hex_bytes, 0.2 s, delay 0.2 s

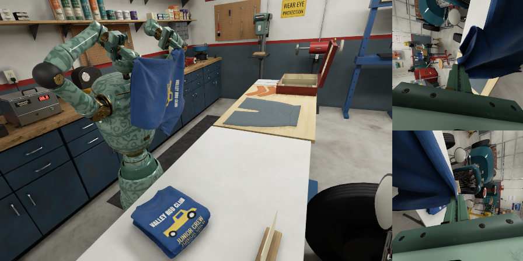R -272 84 870, 75 53 -41, 46 -85 -26, 3. L -102 81 1183, 73 55 -40, -48 83 28, 3. Base. Camera 631, -4 45 89, 100 8 0

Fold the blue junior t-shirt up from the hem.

800800800800800800FF8800800800800800800FFB80C7F77FA
